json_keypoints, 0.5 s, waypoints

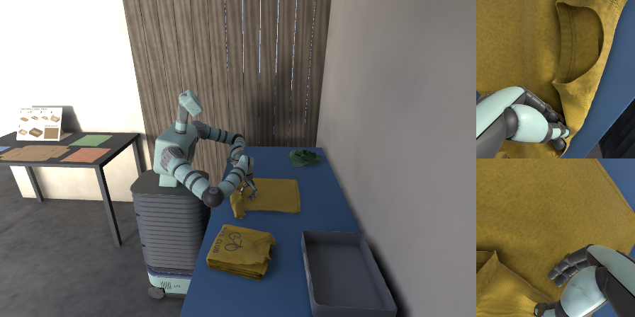R 451 -151 37, -51 -2 -86, 86 3 -51, 33, tips 12 16 104, 18 62 105, 3 62 105. L 332 56 22, -70 8 -71, -71 7 70, 0, tips 16 -39 105, 18 -45 106, 5 -29 100. Base. Camera 550 -1417 848, -10 90 -42, 100 10 -2
{"right": {"points": [511.5, -148.9, 140.9, 427.9, -151.7, 50.9, 473.6, -150.1, 24.0], "thumb": [11.8, 16.3, 104.3], "index": [18.3, 61.8, 105.3], "middle": [3.4, 62.1, 104.8]}, "left": {"points": [415.5, 46.7, 107.2, 324.6, 56.7, 28.8, 338.8, 55.3, 14.8], "thumb": [15.7, -38.5, 104.8], "index": [18.5, -45.4, 106.5], "middle": [4.5, -29.2, 100.2]}, "base": [0.0, 0.0, 0.000]}

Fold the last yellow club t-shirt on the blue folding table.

{"right": {"points": [488.1, -149.7, 133.2, 405.1, -152.2, 42.7, 450.4, -150.5, 16.3], "thumb": [13.1, 17.2, 104.3], "index": [18.7, 61.7, 105.3], "middle": [3.5, 62.0, 104.8]}, "left": {"points": [415.1, 46.5, 107.3, 324.1, 56.6, 29.0, 338.6, 55.2, 14.7], "thumb": [18.3, -73.7, 82.0], "index": [14.6, -17.1, 91.1], "middle": [4.7, -26.9, 98.2]}}
